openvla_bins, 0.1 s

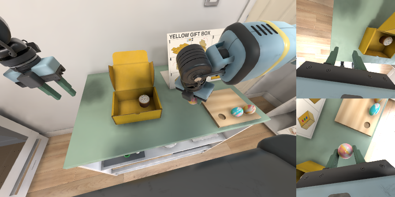R 189 0 424, 38 40 83, 72 44 -54, 43. L -296 -16 360, 14 61 78, 97 -23 1, 44. Base. Head -12 50. Camera 452, 0 -64 -77

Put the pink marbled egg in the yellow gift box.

107 124 127 119 115 120 95 128 128 128 128 128 128 103 128 128 128 128 128
